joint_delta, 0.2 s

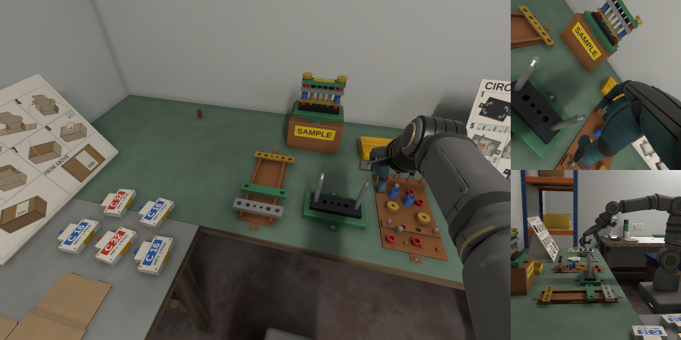R joints 10 -11 8 110 4 43 -9, 462 4 945, 0 -6 -100, 100 8 0, 31, tips 13 9 93, 13 68 92, 5 37 63. Torso joints 368. Base. Camera 20 178 1345, 71 17 -69, 23 -97 0

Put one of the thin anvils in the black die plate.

R505509422568564427324486t501510498i501489500m500500500 B500500500
